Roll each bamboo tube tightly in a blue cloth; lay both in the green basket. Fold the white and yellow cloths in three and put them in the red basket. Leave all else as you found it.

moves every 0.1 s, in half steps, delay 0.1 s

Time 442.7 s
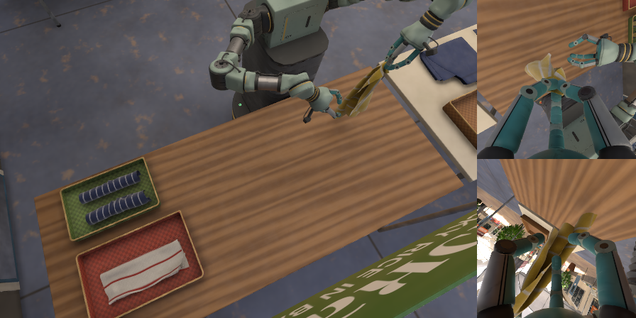C568 R596735396575566503479520596044t500470647i526515647m474515647e485705415 L631690412465591477425458449000t500507648i507500647m492495648e658671487

R496482530510498488500 L493498507500524500500
R497484524508498491500 L495498507500518500500
R499490516 L497498506500512500500
hold
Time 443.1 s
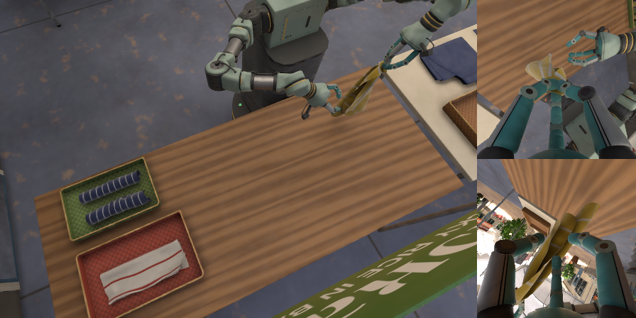C568 R596732401580560507479516596044t500470647i526515647m474515647e482707416 L629690413462591482418458461000t500507648i507500647m492495648e654671485

hold
hold
hold
hold
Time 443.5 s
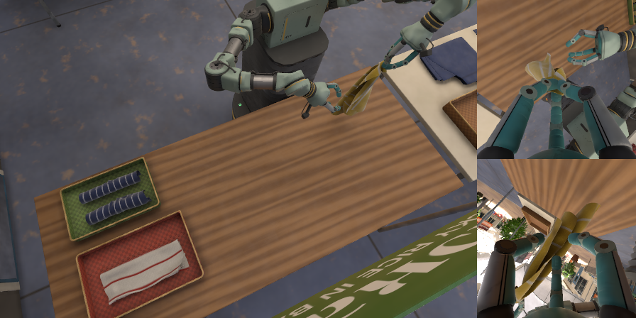C568 R596732402580560508479516596044t500470647i526515647m474515647e481707416 L629689413461591483417458463000t500507648i507500647m492495648e653671484

hold
R501498504 L501500506
R503498505 L501502506
hold
